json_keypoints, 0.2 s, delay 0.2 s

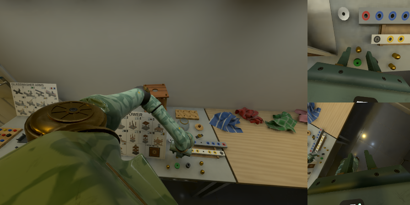R 335 -396 501, 38 0 -92, 0 -100 0, 34. L 380 191 55, 14 9 -99, 54 -84 0, 46. Base. Head 51 40. Camera 85 66 704, 48 59 -65, 78 -63 0
{"right": {"points": [289.4, -395.4, 612.3, 335.4, -368.8, 501.4, 335.2, -422.5, 501.4]}, "left": {"points": [363.2, 180.1, 173.7, 398.2, 163.0, 55.5, 362.7, 218.7, 55.4]}, "base": [0.0, 0.0, 0.000], "head": [0.893, 0.703]}

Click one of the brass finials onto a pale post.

{"right": {"points": [289.3, -395.1, 612.5, 335.4, -368.5, 501.6, 335.1, -422.2, 501.6]}, "left": {"points": [363.9, 178.4, 138.1, 399.1, 161.2, 20.0, 363.6, 216.9, 19.7]}, "base": [0.1, -0.1, 0.000]}
